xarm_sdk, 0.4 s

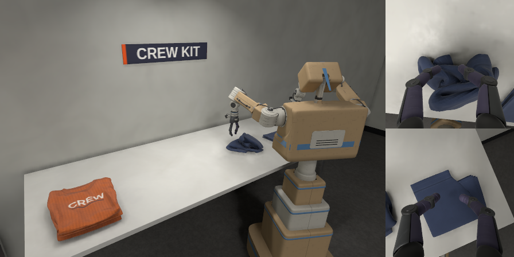R 539 -142 1001, 42 0 -91, 0 -100 0, 39, tips 0 -28 146, 0 27 147. L 488 327 893, -4 -2 -100, 63 -77 -1, 34, tips 0 25 146, 0 -25 147. Base. Camera -1187 874 1633, 92 -12 -37, -13 -99 1
right.set_servo_cartesian([539.2, -141.9, 1000.5, 179.9, -24.9, -0.2])
right.set_gripper_position(261)
right.move_thumb(0.0, -27.9, 146.4)
right.move_index(0.0, 27.5, 146.9)
left.set_servo_cartesian([487.7, 326.7, 893.3, -179.6, 2.4, 39.4])
left.set_gripper_position(230)
left.move_thumb(0.0, 25.4, 145.8)
left.move_index(0.0, -25.3, 146.8)
base.move(0.0, 0.0, 0.0)

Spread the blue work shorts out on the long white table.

right.set_servo_cartesian([538.9, -142.1, 1000.6, 179.9, -24.8, -0.2])
right.move_index(0.0, 27.5, 146.8)
left.set_servo_cartesian([488.8, 328.6, 886.1, -179.5, 2.8, 40.0])
left.set_gripper_position(233)
left.move_thumb(0.0, 25.6, 145.9)
left.move_index(0.0, -25.6, 146.4)
base.move(0.0, 0.1, 0.0)
